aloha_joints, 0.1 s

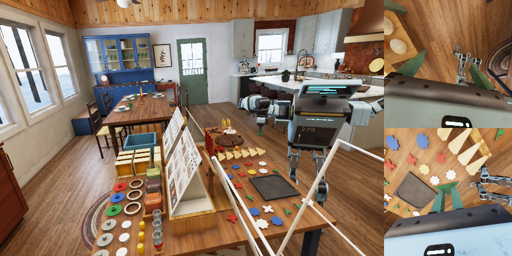R joints 156 62 -107 95 -72 103 -56, 490 -392 240, 0 0 -100, -100 1 0, 16. L joints 31 124 26 111 131 -98 32, 363 381 322, 0 0 -100, 0 -100 0, 110. Torso joints 359. Base. Camera 1796 -350 763, -87 -36 -35, -36 93 -6
[0.545, 2.165, 0.448, 1.942, 2.295, -1.715, 0.562, 1.00, 2.730, 1.076, -1.874, 1.663, -1.259, 1.798, -0.985, 0.15, 0.359, 0.000, 0.000, 0.000]

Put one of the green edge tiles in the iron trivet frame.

[0.544, 2.166, 0.450, 1.943, 2.296, -1.712, 0.564, 1.00, 2.729, 1.076, -1.874, 1.660, -1.259, 1.799, -0.988, 0.12, 0.359, 0.058, 0.030, -0.127]
